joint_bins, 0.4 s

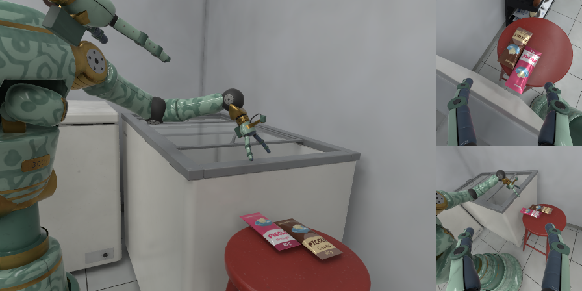R joints 58 37 -12 115 110 -88 83, 352 -82 1169, 4 91 -41, 97 -14 -20, 83, tips 0 -50 96, 0 49 97. L joints 20 60 -2 93 69 -70 74, 447 384 933, 56 -17 -81, -32 -95 -3, 83, tips 0 50 96, 0 -49 97. Torso joints 379. Camera 569 -399 1142, -29 93 -24, 95 31 6

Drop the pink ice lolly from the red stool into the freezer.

128 128 128 128 128 128 128 255 128 128 128 128 128 128 160 90 87 84 119 132 81 255 128 128 128 128 128 128 128
